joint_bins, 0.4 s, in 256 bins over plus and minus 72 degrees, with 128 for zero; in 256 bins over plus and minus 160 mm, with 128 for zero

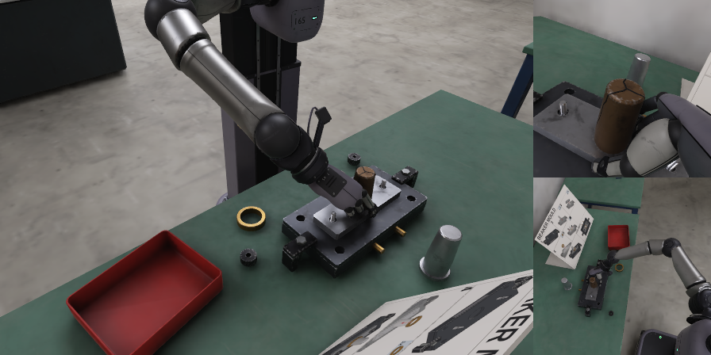R joints 96 58 59 79 -35 -27 -12, 585 -205 48, -8 56 -82, 99 13 -1, 34, tips 12 7 105, 13 71 106, 6 37 54, -8 34 49. Torso joints 751. Base. Camera 923 -602 515, -66 40 -64, 52 86 1

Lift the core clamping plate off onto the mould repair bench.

140 130 123 133 124 125 137 61 128 128 128 128 128 128 128 129 127 128 129 128 128 128 128 128
